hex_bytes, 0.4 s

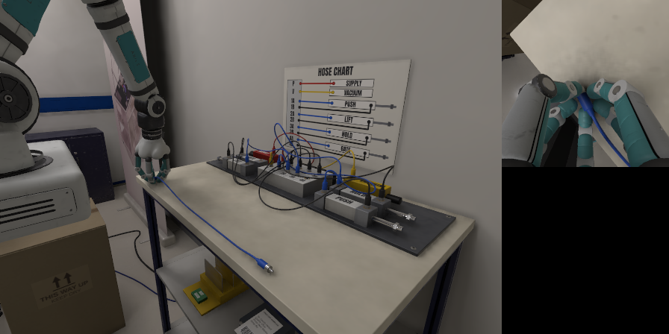R -332 305 852, -12 98 16, 60 21 -77, 21, tips 0 -20 146, 16 -5 147, 11 14 147, -11 15 147, -17 -5 147. Base. Camera 324, 0 30 95, 100 1 0

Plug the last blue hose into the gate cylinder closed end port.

8077E2800800800800DE88008008007F18017FC81080B7F97F580D7F9846814804800800800
